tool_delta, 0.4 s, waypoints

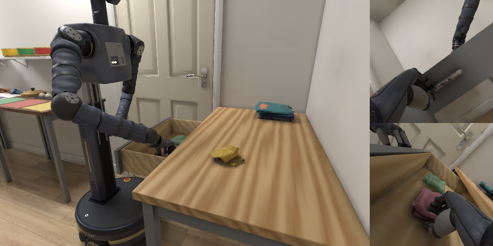R -111 488 915, 9 98 20, 36 -22 91, 26, tips 14 26 124, 21 66 125, 4 66 125, -12 68 121, -27 68 109. L -244 466 1101, 72 58 -38, -51 81 28, 0, tips 16 -42 122, 19 -56 124, 5 -55 124, -12 -55 121, -28 -58 109. Base. Camera 1172, -1 32 95, 100 2 0

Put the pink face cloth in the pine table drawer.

R502503502501500500518t501494500i500513500m499515501r500513500l500509500 L502502492500501500500t503475487i500515494m500505498r500503498l501502499 B500500500
